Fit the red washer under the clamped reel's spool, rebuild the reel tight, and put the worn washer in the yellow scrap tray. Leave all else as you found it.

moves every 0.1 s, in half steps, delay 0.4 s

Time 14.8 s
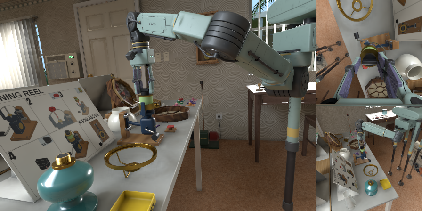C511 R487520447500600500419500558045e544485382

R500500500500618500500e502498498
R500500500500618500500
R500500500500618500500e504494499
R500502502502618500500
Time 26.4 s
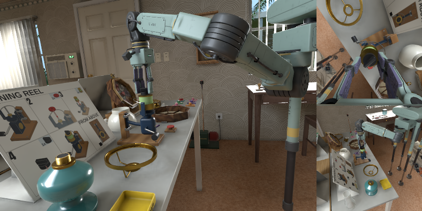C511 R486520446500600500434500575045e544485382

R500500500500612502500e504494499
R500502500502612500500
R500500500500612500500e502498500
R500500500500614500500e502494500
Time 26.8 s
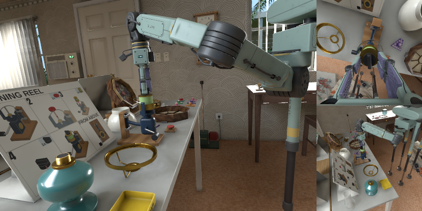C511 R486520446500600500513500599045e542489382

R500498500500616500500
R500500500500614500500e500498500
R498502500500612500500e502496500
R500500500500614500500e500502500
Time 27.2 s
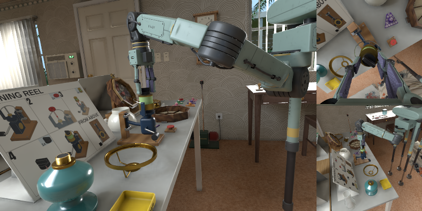C511 R486520447500600500583500556045e542489382

R500500500500612500500e502498500
R500500500500614500500
R502498500500616500500e500498500
R500500500500612498500e500498500
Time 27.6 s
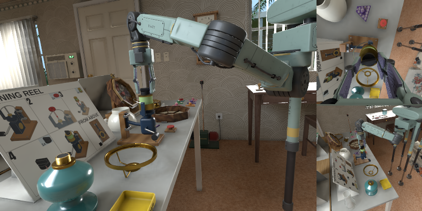C511 R486520446500600500596500474045e542489382

R500500500500614500500e498504500
R500502502500604500500e502496500
R500500500500566500500
hold
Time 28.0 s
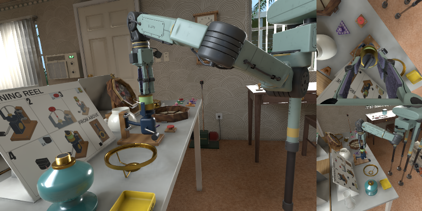C511 R487519446500600500543500410045e542490382

hold
R500500500500500500500
R500500500
R500500500500500500460
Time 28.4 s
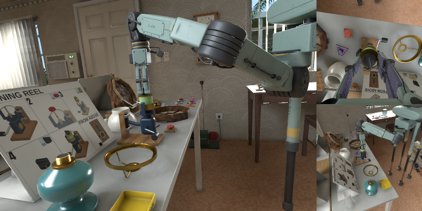C511 R487519447500600500484500401045e542489382

R500500500500500500460
R500500500500500500460
R500500500500500500460
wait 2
R500500498500492500500
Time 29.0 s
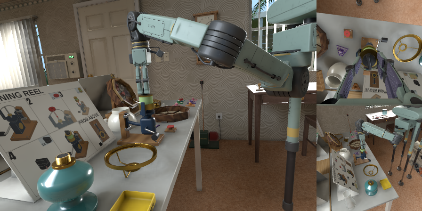C511 R487520446500600500484500401039e542489382

R500500498500450500500
R498500498500406500500e514470500
R500500498500386500500
R500500498500382500500
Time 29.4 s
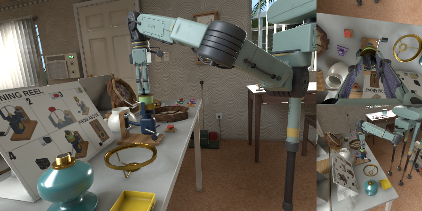C511 R487520447500600500483500401033e542489382

R500500498500382500500
R501500496498380500500e510484502
R501500496500382498500
R501500496500380498500e500500500
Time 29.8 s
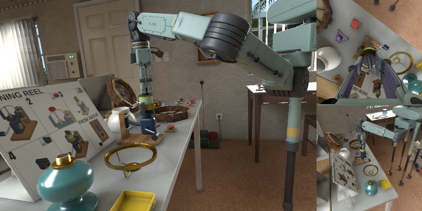C511 R486519447500600500540500408033e544484382

R503500496498382500500
R503500496498380498500e498502500
R503500496498382498500e498504500
R505500497498380498500e496508499
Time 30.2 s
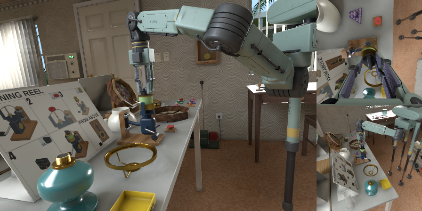C511 R486519447500600501596500472033e546480383

R504500499498382498500e500500500
R504500499500382498500e498502500
R504500499500382498500e502498500
R504498499500382498500e500502500
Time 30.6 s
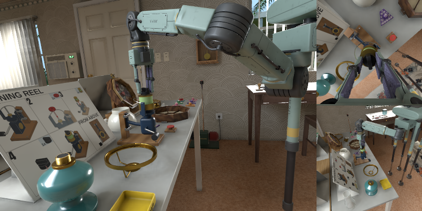C511 R486519447499600500583500556033e546480383

R504498501500382498500e502496500
R504498501500380498500e498500502
R504496501500382498500e502496500
R504496501500382498500e498502500
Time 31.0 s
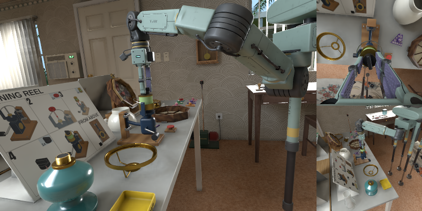C511 R486519446499600500509500600033e546480383

R504496501500382500500e502496502
R502494502500382500500e500500502
R502496502500380500500
R500500500500392498500
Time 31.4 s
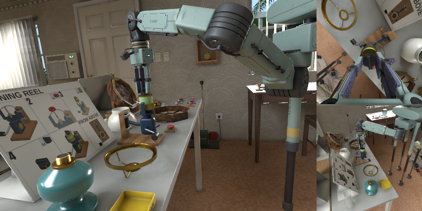C511 R486519446500600500429500571033e546480383

R500498500500432500500e508484503
R500498500
hold
R500500500500500500500
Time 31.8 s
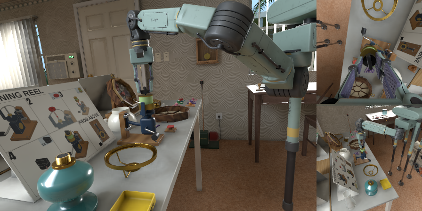C511 R486519446500600500401500489033e547479383

R500500500
R500498500
R500480500
R504462503500504500500
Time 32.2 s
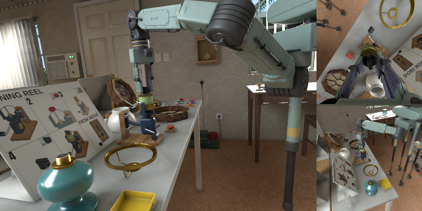C511 R487518447500600500408500460033e548477383

R517462521500510500500
R536472542500518500500
R556488566500528500500
R571502583500534498500
R578518592500536498500
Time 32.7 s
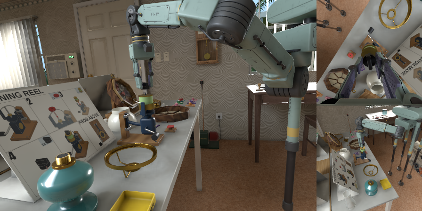C511 R487513447500600500407500462033e548475384

R576532592500536500500
R573548585500536500500e459538528
R566564576502536498500e447560528
R558584568502536498500e453556527
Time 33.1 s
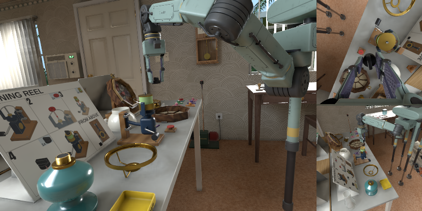C511 R500512462500600500401500483033e548472388

R547596557500536498500
R538606543500536498500
R527616531502536500500
R517616519502530500500
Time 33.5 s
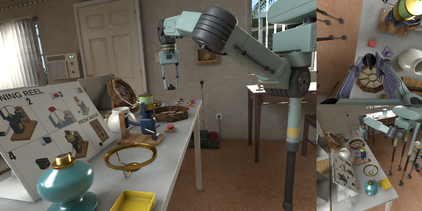C511 R515524480500600500401500510033e541479394

R510612512502524500500e477560504
R505598505500516500500
R502572502e492522501
R500546500e498504502
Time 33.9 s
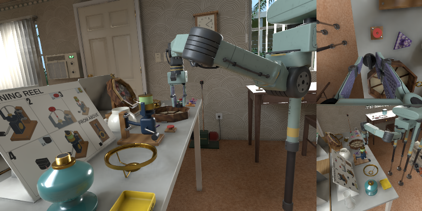C511 R523547489500600500407500536033e533489399

R500522500
R500510498
R500502500
hold
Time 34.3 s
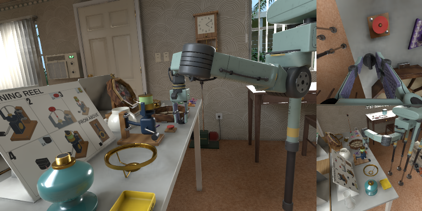C511 R524567490500600499411500545033e529498400

hold
R500500500500500500537
hold
hold
hold
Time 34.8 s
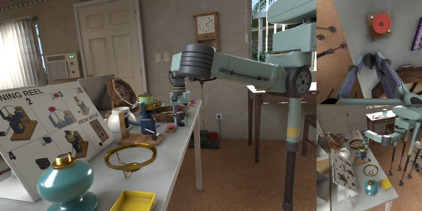C511 R524569490500600500411500545033e529499400

hold
hold
hold
hold
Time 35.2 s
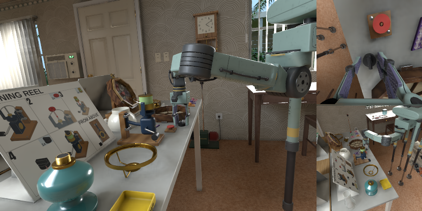C511 R524569490500600500411500545047e529499400

R500486500
R500464500
R498432498500504500500
R497402495500508500500
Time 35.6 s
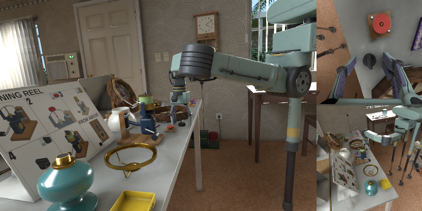C511 R524569490500600500411500545070e529499400

R489384490500516500500
R485380483500530500500e516470490
R474386471500540498500e514478486
R461390457500544498500e515482484
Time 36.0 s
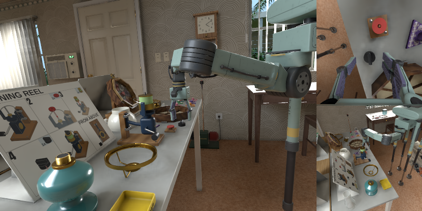C511 R524561490500600500411500546070e531495400

R451404441498544500500e516488476
R441418429498544500500e512498474
R430436419500544500500
R423456412500544500500
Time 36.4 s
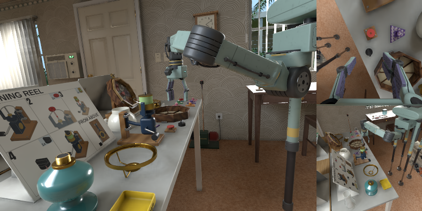C511 R520535486500600500422500563070e534487398

R418472405498546500500e522494465
R418486405498546502500e521494469
R429498417500540502500e510510475
R440512431500534502500e510506479
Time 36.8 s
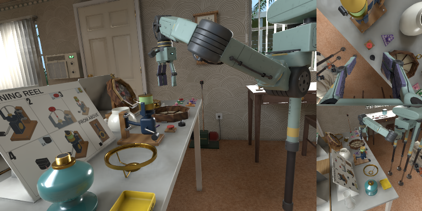C511 R508517472500600501447500585070e537486392

R461528455498524502500e513496482
R483544481
R495546495
R498536500500500500500
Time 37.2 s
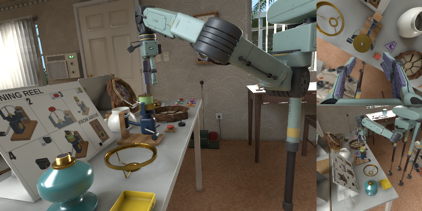C511 R492513453501600501477499597070e541487385

R500520500
R502508500
R500502500
hold
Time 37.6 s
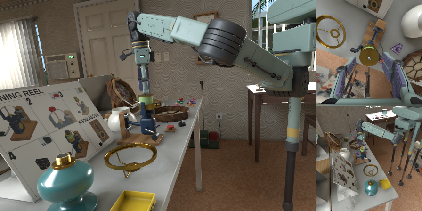C511 R486520447500600500487500599070e542489382

hold
R500500500500500500475
hold
hold
hold
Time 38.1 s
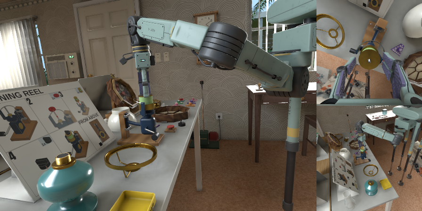C511 R486523447500600500488500599070e542490381

hold
hold
hold
hold
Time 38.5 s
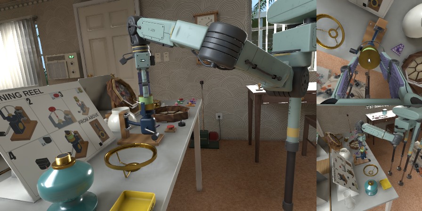C511 R486523447500600500488500599057e542490381

R500488500
R500468500
R500450500
R502438500
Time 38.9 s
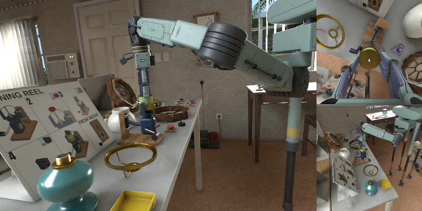C511 R486523447500600500488500599056e542490381

R500434500
R500434500
R508440503500508500500
R519448505500520502500
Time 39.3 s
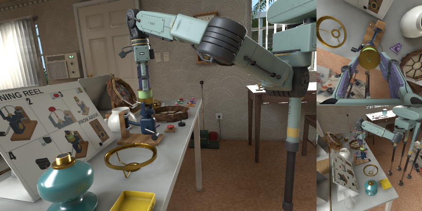C511 R486515446500600500488500599056e542487383

R543468511500532500500
R574488520500542500500
R585522524500546500500
R584558522500550498500
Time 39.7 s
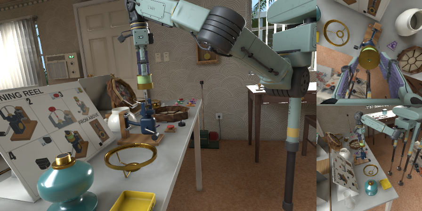C511 R488502447500600500492500600056e543480387

R566590517500548498500e509536459
R548608514500548498500e506542463
R535618510500548498500e500552465
R521624506500548498500e501546470
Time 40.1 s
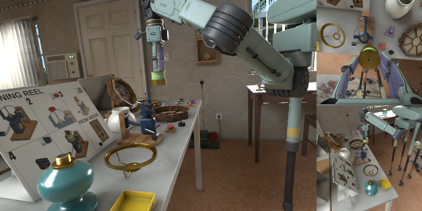C511 R503502451499600500523501597056e546480383

R514622502500546498500e498550475
R510618502502540498500e493562481
R506604501502528500500e492560487
R502584500500514500500e493546491
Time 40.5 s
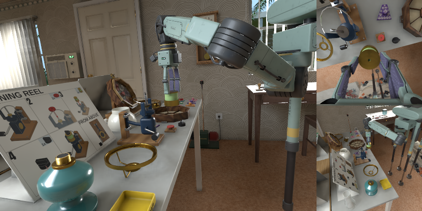C511 R512526454499600499557501582056e546490375

R500558500500506500500
R500534500
R500516500
hold
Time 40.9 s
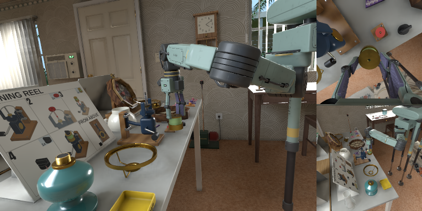C511 R514551454500600500576500565056e546502371

hold
R500500500500500500510
R500500500500500500508
hold
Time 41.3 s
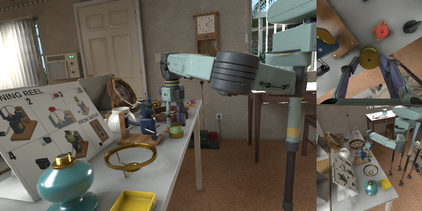C511 R514558454500600500577500564056e545506370

hold
R500496500
R500474500
R500444500500502500500
R498412500500516500500
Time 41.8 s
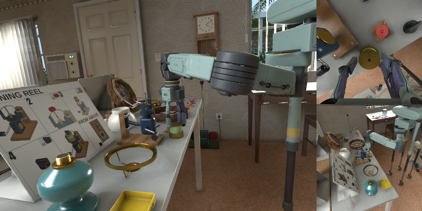C511 R514558454500600500577500564065e545506370

R494384499500530500500e514426514
R488372498500544500500e513422520
R483372495500552500500
R471394491500552500500
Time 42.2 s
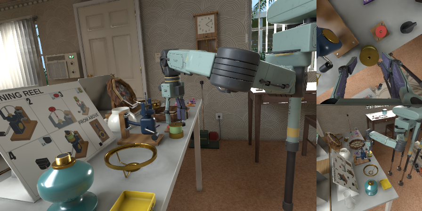C511 R514552454500600500577500564065e545503370

R453414488500554500500
R430454482498554500500e489478529
R411486475498554500500e488490526
R409506473500552500500e478512525
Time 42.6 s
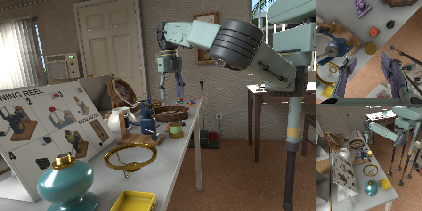C511 R512525453500600500593500538065e547490374

R420518479500546500500e481512519
R450522486500532502500e492500509
R477520492499516504500e502496498
R492514497e505498495
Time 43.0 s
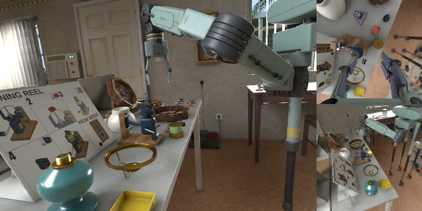C511 R498513450500600500600500498065e544486380

hold
R500502500500500500500
R500500500
R500502500500500500477
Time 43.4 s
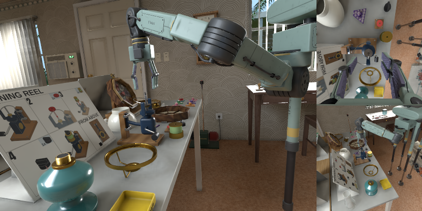C511 R487516447500600500596500474065e542487383

R500510500
R500518500
R500532500
R500542500
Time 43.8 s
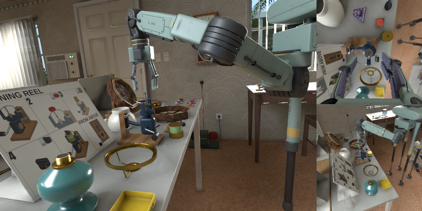C511 R487517446500600500596500473065e542487383

R500548500
R500546500
R500536500
R500522500
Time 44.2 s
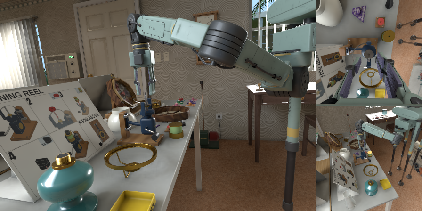C511 R487522447500600500596500473041e542489381

R500510500
hold
hold
hold
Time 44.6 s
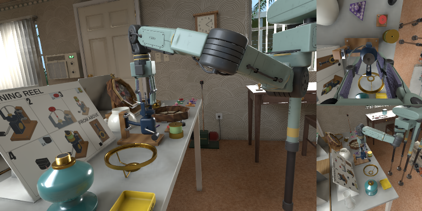C511 R487531447500600500596500473042e542494379

R500500500500500500479
hold
hold
hold
hold
